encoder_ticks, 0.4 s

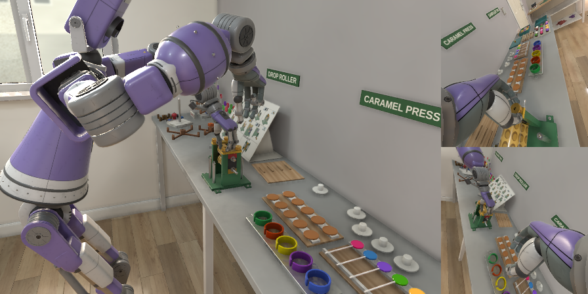R joints 142 85 -95 106 111 -79 -16, 420 -349 394, 0 0 -100, 77 64 0, 35, tips 15 22 124, 23 71 125, 6 72 125, -10 40 66. L joints 124 30 -120 101 85 -29 20, 506 3 175, -1 0 -100, -56 83 1, 19, tips 16 -30 124, 24 -64 125, 6 -64 125, -10 -42 56. Torso joints 472. Base. Camera 94 -1038 592, 33 88 -35, 94 -35 1
3666,3019,964,3253,3307,1154,1869,35,15,22,124,23,71,125,6,72,125,-10,40,66,3455,2389,683,3197,3010,1713,2273,19,16,-30,124,24,-64,125,6,-64,125,-10,-42,56,472,0,0,2048

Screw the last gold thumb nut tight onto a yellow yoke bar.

3666,3018,964,3252,3307,1153,1868,34,15,22,124,23,72,126,6,73,125,-10,40,66,3299,2379,897,3000,3383,1474,1505,4,17,-47,119,22,-56,123,6,-56,122,-10,-42,56,472,0,0,2048
